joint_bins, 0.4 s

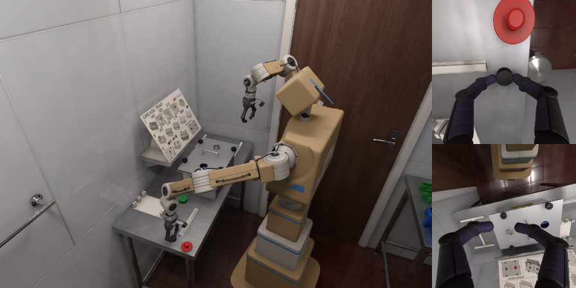R joints 136 10 -102 94 -84 44 87, 349 -117 431, 0 0 -100, 9 100 0, 33, tips 0 -25 130, 0 24 130. L joints 78 39 -126 48 -49 20 29, 429 489 24, 0 0 -100, -17 98 0, 26, tips 0 22 145, 0 -20 146. Torso joints 576. Base. Camera -233 1130 1173, 45 -70 -55, -84 -54 0

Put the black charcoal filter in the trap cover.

128 128 128 128 128 128 128 66 128 128 128 128 128 128 156 138 138 169 102 110 140 22 128 128 128 128 128 128 128 128 128 128
